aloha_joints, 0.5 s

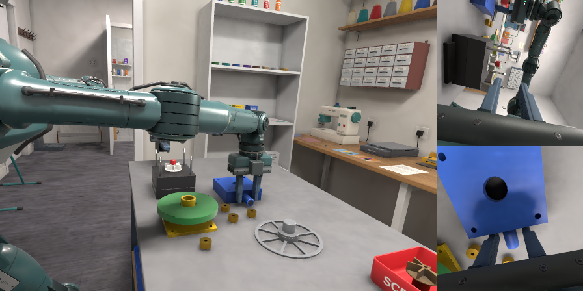R joints 87 14 -97 45 -87 83 -51, 620 -151 23, 0 -1 -100, 99 -15 0, 39. L joints 88 47 -119 78 17 72 149, 479 127 125, -15 -99 1, 1 0 100, 30. Torso joints 365. Base. Camera 203 -714 323, 48 85 -22, 88 -48 6
[1.532, 0.822, -2.073, 1.359, 0.292, 1.255, 2.598, 0.27, 1.513, 0.244, -1.690, 0.780, -1.518, 1.444, -0.884, 0.35, 0.365, 0.000, 0.000, 0.000]

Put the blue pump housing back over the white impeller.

[1.532, 0.822, -2.073, 1.359, 0.292, 1.255, 2.598, 0.27, 1.508, 0.243, -1.692, 0.780, -1.521, 1.439, -0.884, 0.00, 0.365, 0.000, 0.000, 0.000]
